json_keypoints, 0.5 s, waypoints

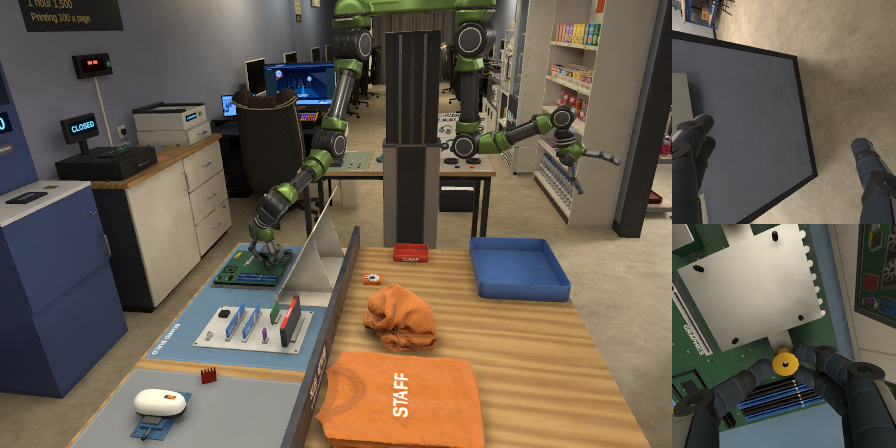R 506 -502 876, -1 0 -100, 24 97 0, 19, tips 0 -19 142, 12 18 146, -12 16 146. L 265 634 1123, 32 71 -62, -26 -56 -78, 126, tips 0 75 145, 12 -74 147, -12 -74 147. Base. Camera 1871 37 1624, -90 -18 -39, -17 98 -5
{"right": {"points": [506.7, -502.3, 996.4, 501.2, -520.8, 876.4, 510.6, -483.1, 876.5], "thumb": [0.0, -19.1, 142.3], "index": [11.5, 18.1, 145.8], "middle": [-11.5, 15.6, 145.5]}, "left": {"points": [226.4, 548.5, 1197.0, 246.7, 592.9, 1065.3, 284.0, 675.5, 1179.9], "thumb": [0.0, 75.2, 145.4], "index": [11.5, -74.1, 146.5], "middle": [-11.5, -74.1, 146.5]}, "base": [0.0, 0.0, 0.000]}

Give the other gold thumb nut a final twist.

{"right": {"points": [467.3, -501.7, 1052.1, 465.3, -525.5, 932.1, 467.6, -477.5, 932.2], "thumb": [0.0, -23.0, 144.4], "index": [11.5, 22.1, 145.5], "middle": [-11.5, 23.0, 146.3]}, "left": {"points": [225.8, 548.6, 1197.1, 246.2, 593.1, 1065.4, 283.4, 675.6, 1180.1]}}
